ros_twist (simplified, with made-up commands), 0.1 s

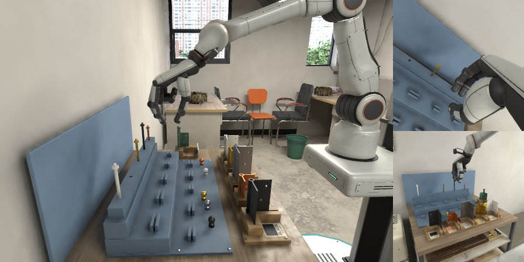R 736 55 183, 5 -1 -100, 100 1 5, 26, tips 21 43 176, 33 90 178, 9 90 178, -14 57 94, -30 56 84. Base. Camera 675 801 359, -3 -96 -29, -100 4 0

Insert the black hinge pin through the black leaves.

twist: {linear: {x: 0.207, y: -0.038, z: 0.036}, angular: {x: -0.01, y: 0.00, z: 0.70}}
gripper: {position: 0.026}
thumb: {thumb_x: 0.000, thumb_y: 0.000, thumb_z: 0.000}
index: {index_x: 0.000, index_y: 0.000, index_z: 0.000}
middle: {middle_x: 0.000, middle_y: 0.000, middle_z: 0.000}
ring: {ring_x: 0.000, ring_y: 0.000, ring_z: 0.000}
little: {little_x: 0.000, little_y: 0.000, little_z: 0.000}
cmd_vel: {linear: {x: 0.000, y: 0.000}, angular: {z: 0.00}}
